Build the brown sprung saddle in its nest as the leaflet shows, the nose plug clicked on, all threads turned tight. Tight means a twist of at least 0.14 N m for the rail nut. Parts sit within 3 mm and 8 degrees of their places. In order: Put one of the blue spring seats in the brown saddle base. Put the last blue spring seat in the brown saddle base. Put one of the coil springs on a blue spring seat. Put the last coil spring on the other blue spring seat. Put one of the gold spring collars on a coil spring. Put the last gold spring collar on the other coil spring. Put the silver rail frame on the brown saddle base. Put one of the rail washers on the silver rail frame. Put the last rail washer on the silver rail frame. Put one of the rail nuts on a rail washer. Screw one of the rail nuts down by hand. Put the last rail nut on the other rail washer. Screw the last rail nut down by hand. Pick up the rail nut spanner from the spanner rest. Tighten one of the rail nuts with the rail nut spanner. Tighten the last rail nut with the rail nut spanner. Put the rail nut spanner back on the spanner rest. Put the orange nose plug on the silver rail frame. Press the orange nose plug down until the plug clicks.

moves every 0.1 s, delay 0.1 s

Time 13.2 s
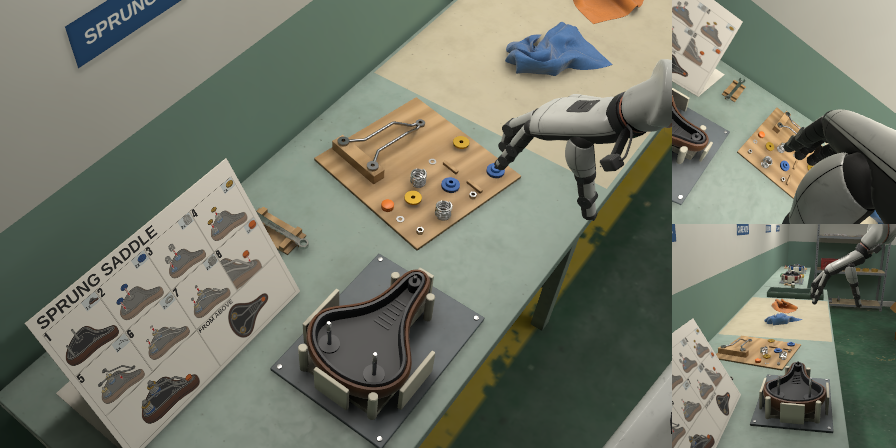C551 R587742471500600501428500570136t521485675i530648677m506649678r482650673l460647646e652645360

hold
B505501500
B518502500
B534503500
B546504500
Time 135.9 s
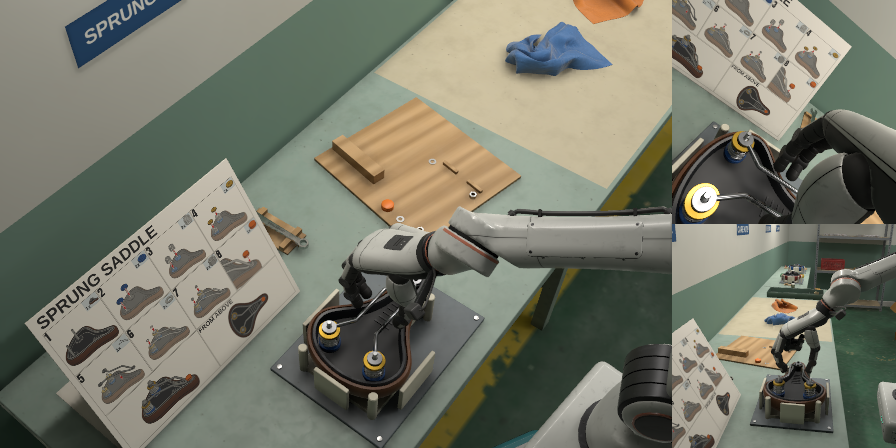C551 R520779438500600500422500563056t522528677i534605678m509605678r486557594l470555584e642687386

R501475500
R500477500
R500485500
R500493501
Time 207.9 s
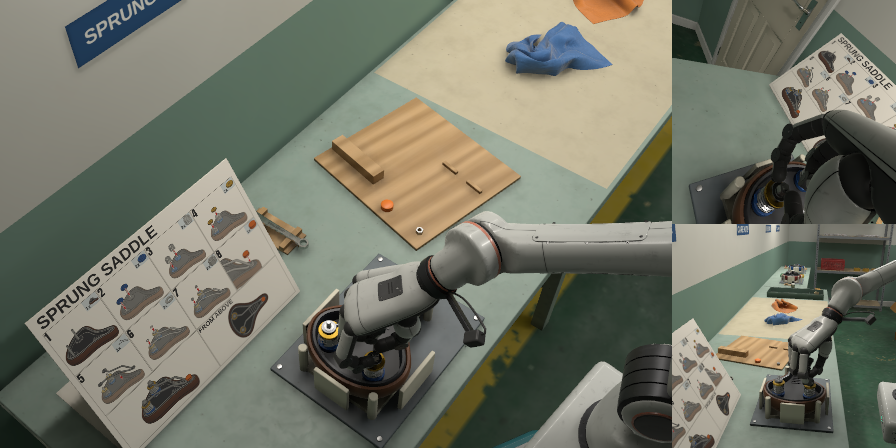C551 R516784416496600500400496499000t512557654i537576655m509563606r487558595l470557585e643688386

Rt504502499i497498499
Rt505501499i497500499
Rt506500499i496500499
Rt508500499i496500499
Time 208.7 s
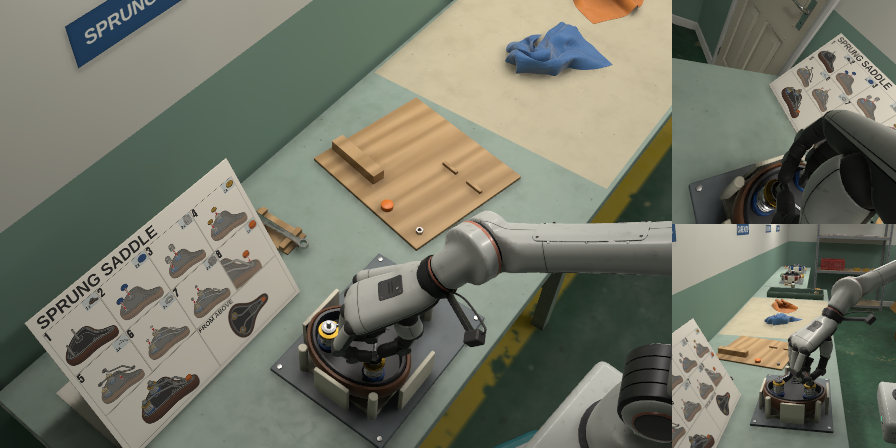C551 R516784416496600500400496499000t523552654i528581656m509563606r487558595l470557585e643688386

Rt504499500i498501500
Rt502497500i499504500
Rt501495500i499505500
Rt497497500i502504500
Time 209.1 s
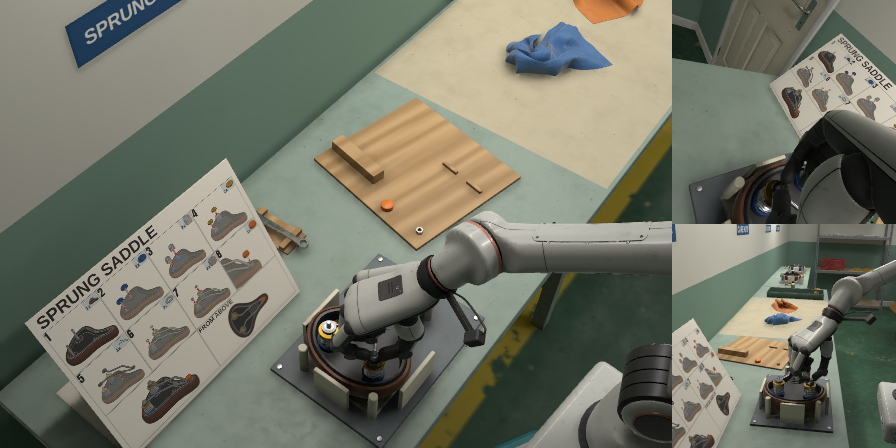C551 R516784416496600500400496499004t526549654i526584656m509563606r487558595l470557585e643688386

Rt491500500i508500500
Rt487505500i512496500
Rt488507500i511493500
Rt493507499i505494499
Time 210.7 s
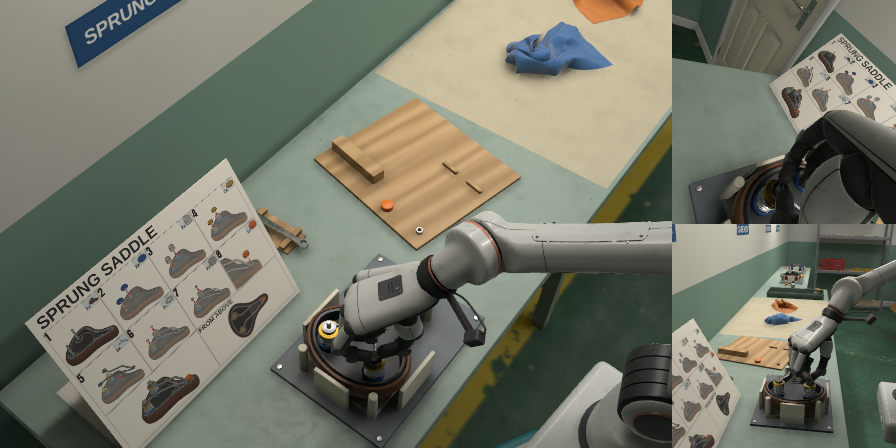C551 R516784416496600500400496499000t523552654i528581656m509563606r487558595l470557585e643687386

Rt502498500i498503500
Rt502495500i499505500
Rt499496500i500505500
Rt494498500i506502500
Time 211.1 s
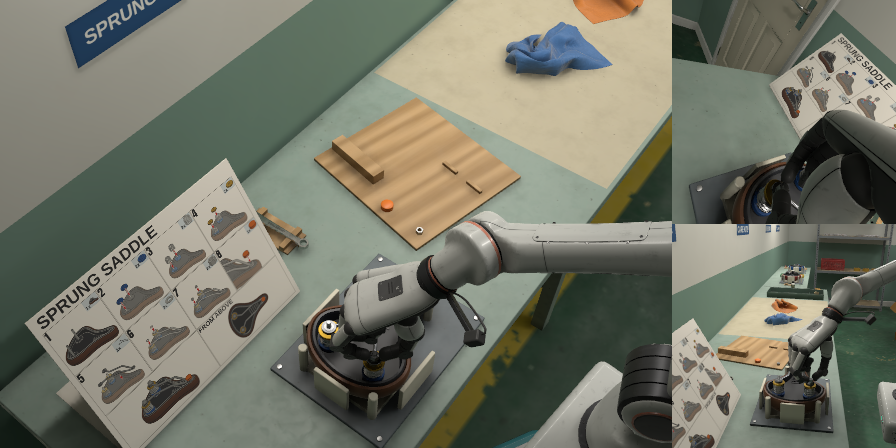C551 R516784416496600500400496499004t526549654i525584656m509563606r487558595l470557585e643688386

Rt488503500i511498500
Rt486506500i512494500
Rt491507500i508493500
Rt498506499i502494499
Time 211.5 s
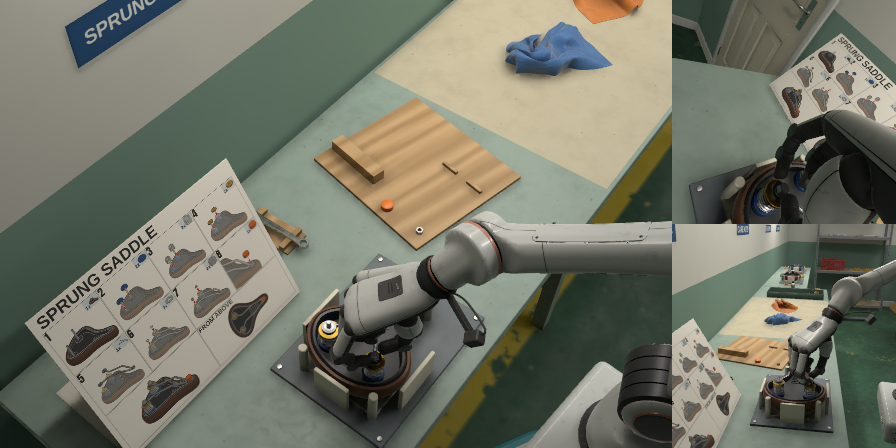C551 R516784416496600500400496499000t511553654i539580656m509563606r487558595l470557585e643687386

Rt503506499i497494498
Rt505506499i496495498
Rt505503500i497497499
hold
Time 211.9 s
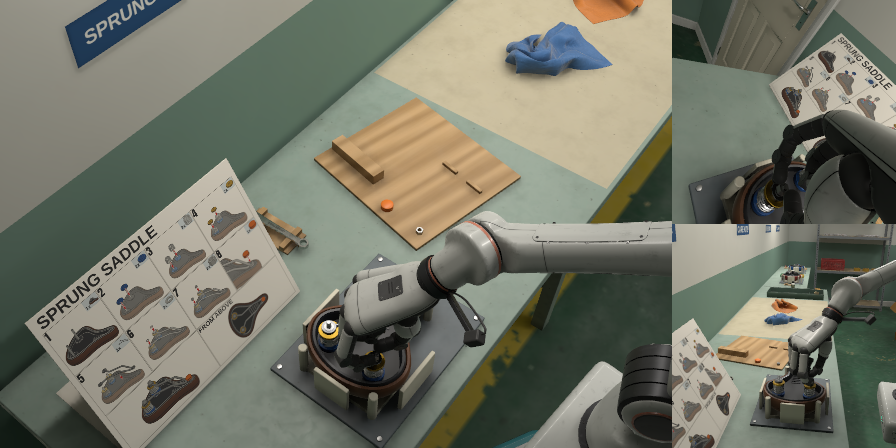C551 R516784416496600500400496499000t513557654i537576655m509563606r487558595l470557585e643688386

Rt505501499i497499499
Rt507500499i496500499
Rt508500499i495500499
Rt509501498i495500498
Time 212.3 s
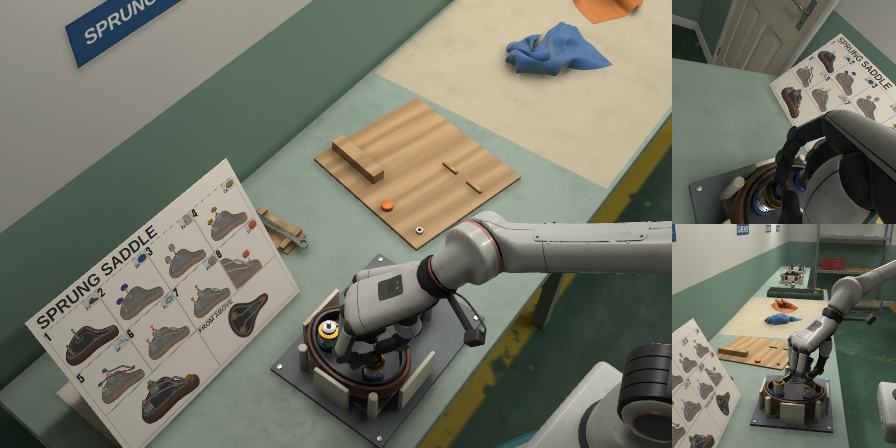C551 R516784416496600500400496499000t515554654i534578656m509563606r487558595l470557585e643688386

Rt508502498i494499498
Rt508503498
Ri497498499
Rt503499500i498502500
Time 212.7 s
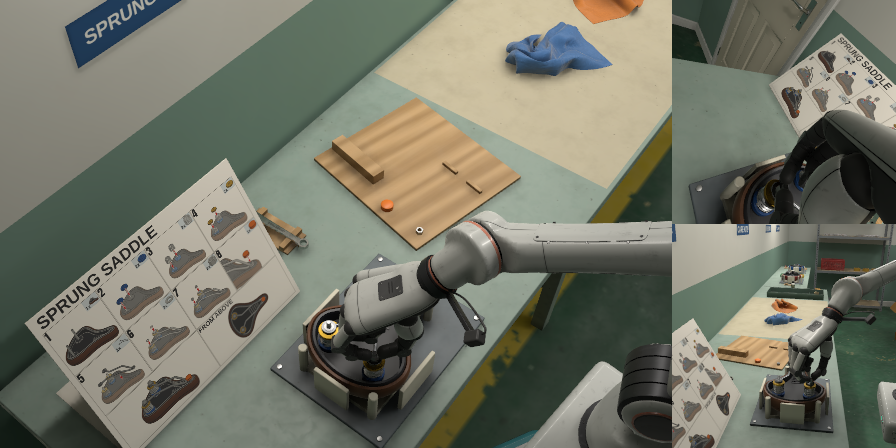C551 R516784416496600500400496499000t524552654i526581656m509563606r487558595l470557585e643688386

Rt502496500i499505500
Rt501495500
Rt496497500i503503500
Rt490501500i509499500
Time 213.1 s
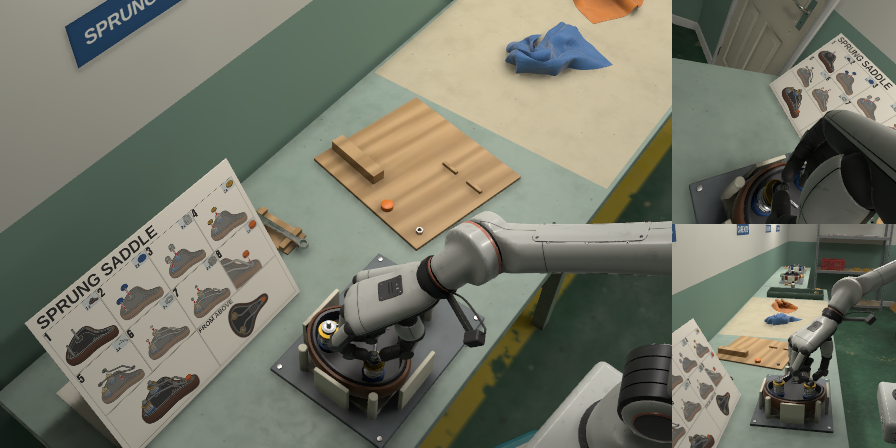C551 R516784416496600500400496499005t526548654i526585656m509563606r487558595l470557585e643688386

Rt486505500i512495500
Rt488507500i510494500
Rt495507500i504494500
Rt501506499i499494499
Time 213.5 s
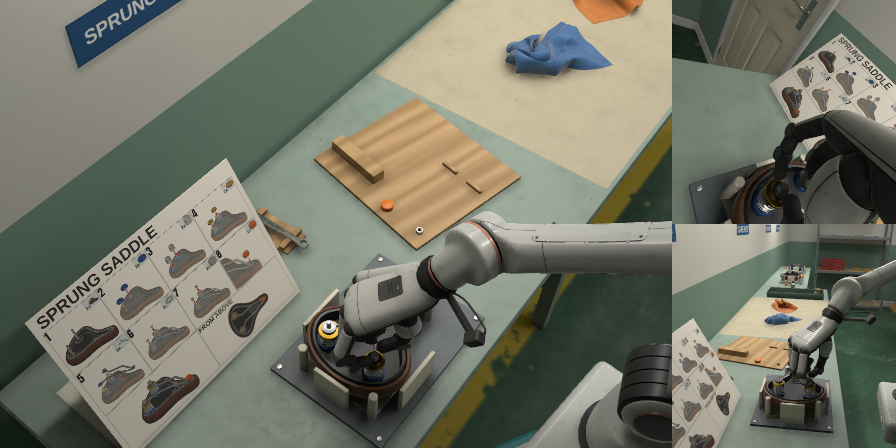C551 R516784416496600500400496499000t510555654i539580656m509563606r487558595l470557585e643687386

Rt505506499i496494499
Rt505504499
Rt504502500
Rt505501499i497499499
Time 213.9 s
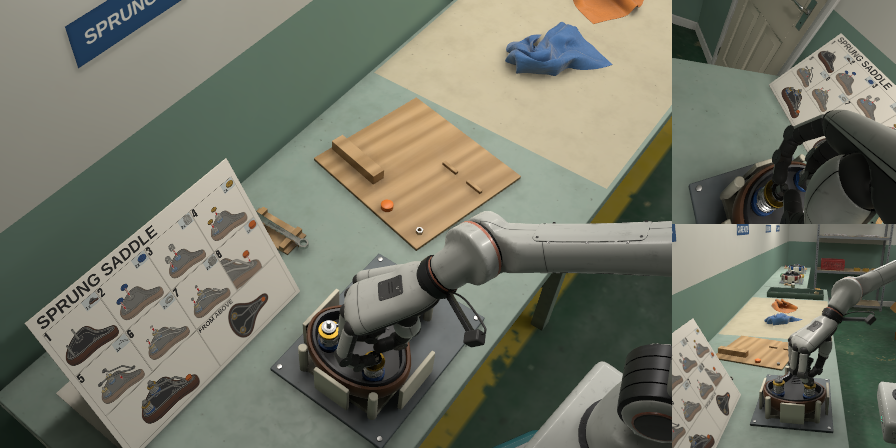C551 R516784416496600500400496499000t512557654i536576656m509563606r487558595l470557585e643688386

Rt506500499i496500499
Rt508500499i495500499
Rt509501498i495500498
Rt509502498i495499498
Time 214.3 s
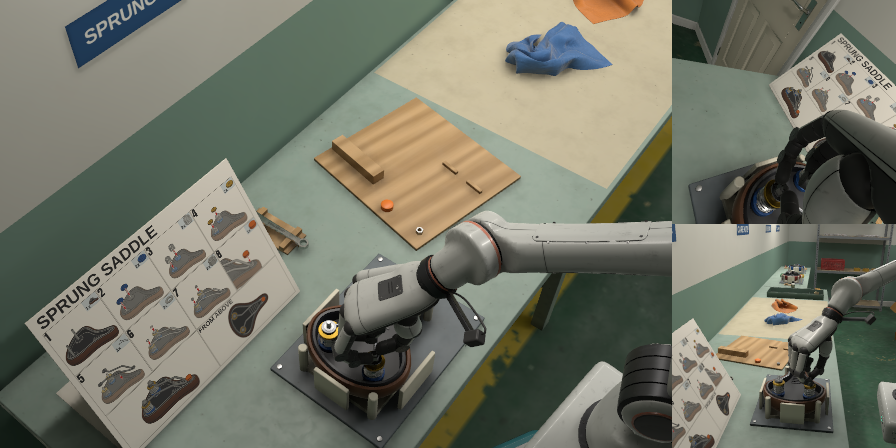C551 R516784416496600500400496499000t518553654i531580657m509563606r487558595l470557585e643687386

Rt508502498i495498498
Rt507503499
Rt504500500i498501500
Rt502497500i499504500
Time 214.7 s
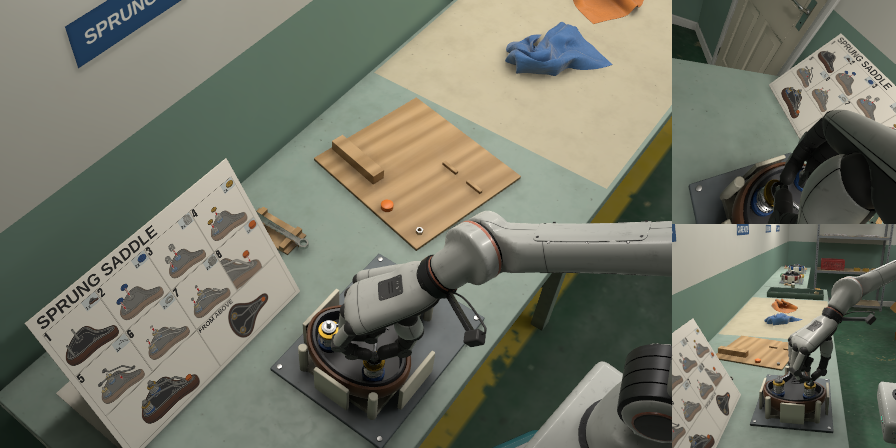C551 R516784416496600500400496499000t524552654i526581656m509563606r487558595l470557585e643688386

Rt501495500i499505500
Rt498496500i501504500
Rt493499500i507501500
Rt488504500i512497500
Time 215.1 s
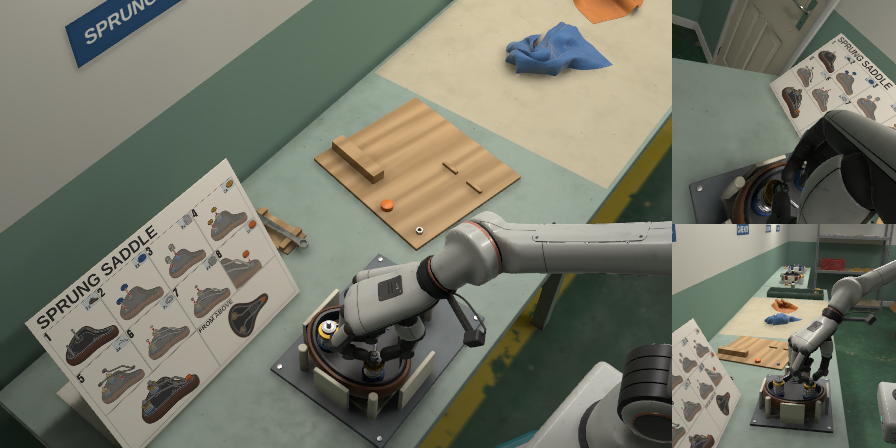C551 R516784416496600500400496499006t523548654i528586656m509563606r487558595l470557585e643688386

Rt487507500i512494500
Rt491507500i506494500
Rt498506499i501494499
Rt504506499i497494499
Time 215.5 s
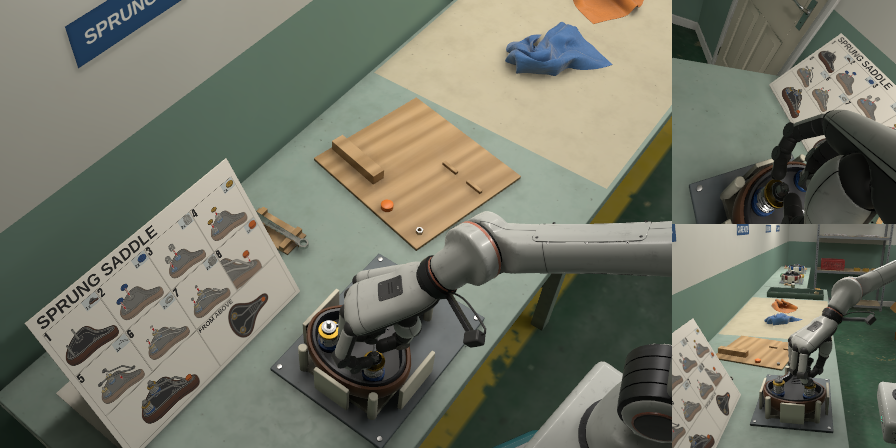C551 R516784416496600500400496499000t510555654i539580656m509563606r487558595l470557585e643687386

Rt505505499i496495499
Rt505503500
Rt504501499i497499499
Rt506501499i497500499
